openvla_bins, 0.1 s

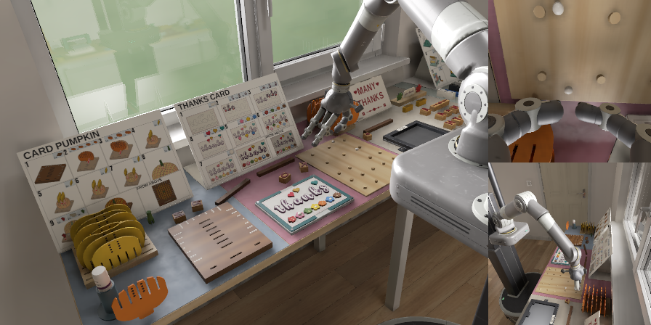R 335 -112 1416, 0 82 58, -82 33 -46, 12, tips 0 -19 158, 30 125 157, 0 17 160, -30 122 159. Base. Camera 701, -10 -86 -51

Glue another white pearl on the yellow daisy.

129 133 130 128 128 128 21 128 128 128 128 128 128 128 128 128 128 128 128 128 128 128
